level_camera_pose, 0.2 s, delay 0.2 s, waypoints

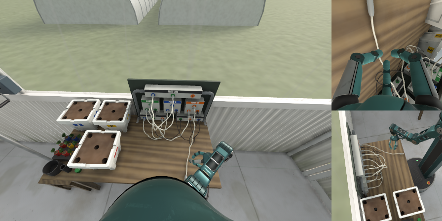R 182 789 269, -66 71 26, -44 -64 63, 23, tips 0 -20 153, 17 10 152, -17 10 152. Base. Camera 1640, 0 74 67, 100 0 0
R545697317434571526456436563023t500500500i500500500m500500500 B500500500

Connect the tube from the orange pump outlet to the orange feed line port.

R544698315430572500439441553024
